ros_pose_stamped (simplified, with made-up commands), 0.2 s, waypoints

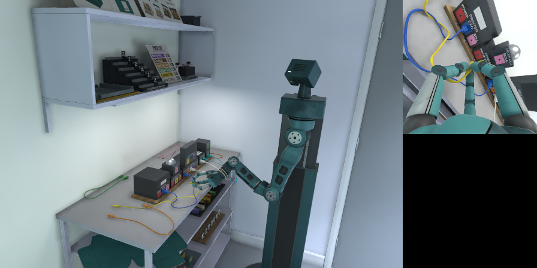R 141 -503 923, 19 -90 -39, -83 -36 44, 6, tips 0 -12 152, 9 5 151, -11 6 151. Base. Camera 1488 94 1671, -88 -37 -30, -40 92 4
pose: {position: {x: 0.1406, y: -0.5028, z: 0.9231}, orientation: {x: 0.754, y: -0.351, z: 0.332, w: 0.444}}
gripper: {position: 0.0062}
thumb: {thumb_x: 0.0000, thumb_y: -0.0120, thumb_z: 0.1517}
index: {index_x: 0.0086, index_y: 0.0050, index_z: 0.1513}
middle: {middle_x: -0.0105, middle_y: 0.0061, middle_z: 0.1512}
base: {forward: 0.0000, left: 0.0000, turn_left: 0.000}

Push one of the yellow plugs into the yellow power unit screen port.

pose: {position: {x: 0.1412, y: -0.5027, z: 0.9230}, orientation: {x: 0.755, y: -0.351, z: 0.332, w: 0.444}}
gripper: {position: 0.0000}
thumb: {thumb_x: -0.0010, thumb_y: 0.0030, thumb_z: 0.1436}
index: {index_x: -0.0095, index_y: -0.0046, index_z: 0.1392}
middle: {middle_x: 0.0075, middle_y: -0.0059, middle_z: 0.1391}
base: {forward: -0.0001, left: 0.0000, turn_left: 0.000}
